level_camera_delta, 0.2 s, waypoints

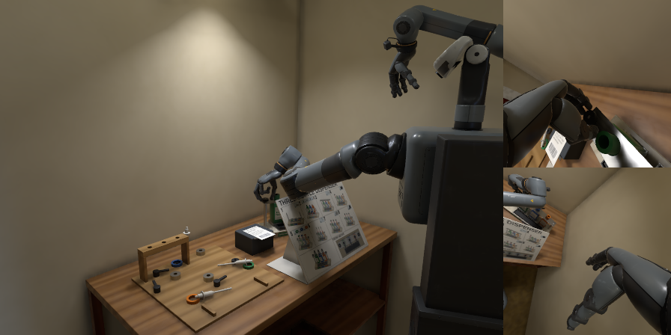R 541 12 1252, 36 92 -18, -11 23 97, 96, tips 17 -13 122, 29 106 123, 6 107 125, -18 107 121. L 62 486 1501, -1 100 -1, 99 1 11, 33, tips 17 -22 124, 26 -71 125, 6 -71 124, -13 -40 66. Base. Camera 653, 0 23 97, 100 1 0

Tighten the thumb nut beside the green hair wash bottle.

R499500499t500500500i500500500m500500500r500500500 L499500499500500500501t500500500i500500500m500500500r500500499 B500500500
